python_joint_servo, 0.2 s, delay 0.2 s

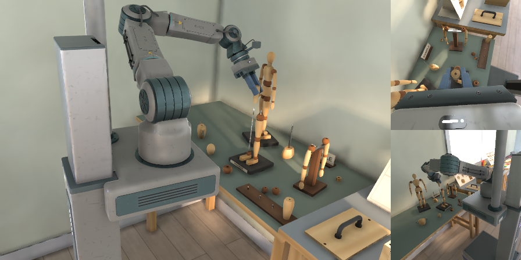R joints -91 67 -85 106 35 58 64, 499 194 309, 28 -55 -79, -89 -46 0, 22. Torso joints 582. Base. Camera -262 -812 703, 41 81 -41, 90 -44 4
arm.servo_j([-1.594, 1.171, -1.481, 1.853, 0.606, 1.011, 1.109])
arm.gripper.move(0.022)
torso.move(0.582)
base.move(0.000, 0.000, 0.000)

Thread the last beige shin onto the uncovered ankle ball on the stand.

arm.servo_j([-1.588, 1.197, -1.471, 1.832, 0.634, 1.011, 1.104])
arm.gripper.move(0.014)
torso.move(0.583)
